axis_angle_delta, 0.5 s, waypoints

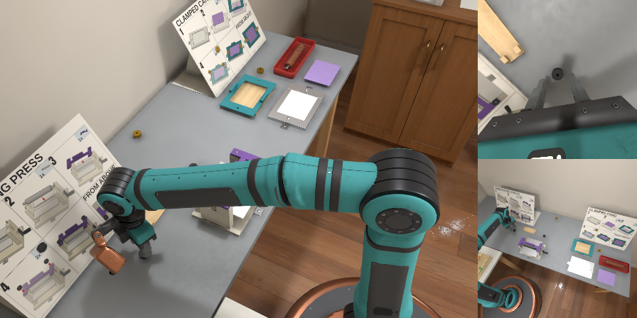R 653 144 851, 0 0 -100, -95 33 0, 44. Camera 176 519 1795, 31 -59 -75, -89 -46 -1

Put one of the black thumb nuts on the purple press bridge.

position: 0.0 0.0 -3.6; rotation: -0.23 -0.91 0.35 0.2; gripper: 4.0
